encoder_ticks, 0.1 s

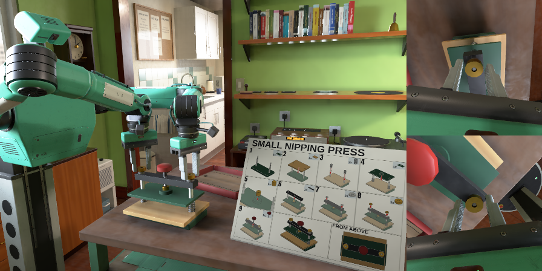R joints 109 9 -108 108 103 -71 -49, 449 60 160, 0 0 -100, -60 -80 0, 38. L joints 90 22 -89 85 -91 92 47, 638 63 159, 0 1 -100, -28 -96 -1, 38. Torso joints 684. Base. Camera 1148 -758 483, -48 85 -21, 88 48 -3
3287,2147,822,3280,3225,1241,1493,38,3067,2300,1040,3020,1014,3089,2584,38,684,0,0,2048

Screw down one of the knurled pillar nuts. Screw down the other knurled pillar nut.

3264,2155,844,3281,3207,1218,1164,38,3066,2299,1041,3021,1008,3092,2922,38,684,0,0,2048
